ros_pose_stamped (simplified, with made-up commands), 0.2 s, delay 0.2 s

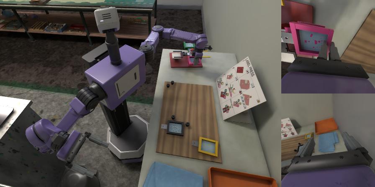R 400 -413 431, 87 34 -36, 37 -93 3, 94. L 286 608 117, 1 -2 -100, 61 -79 2, 12. Base. Camera 645 -428 986, -45 45 -77, 76 65 -5
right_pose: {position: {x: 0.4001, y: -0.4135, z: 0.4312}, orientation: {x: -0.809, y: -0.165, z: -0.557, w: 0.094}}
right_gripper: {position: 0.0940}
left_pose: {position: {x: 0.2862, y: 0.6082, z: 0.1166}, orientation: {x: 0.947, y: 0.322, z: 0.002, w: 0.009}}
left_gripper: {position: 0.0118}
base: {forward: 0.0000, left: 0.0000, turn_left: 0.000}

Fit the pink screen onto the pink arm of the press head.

right_pose: {position: {x: 0.4001, y: -0.4138, z: 0.4311}, orientation: {x: -0.809, y: -0.165, z: -0.557, w: 0.094}}
left_pose: {position: {x: 0.2862, y: 0.6078, z: 0.1030}, orientation: {x: 0.946, y: 0.323, z: 0.002, w: 0.009}}
left_gripper: {position: 0.0000}
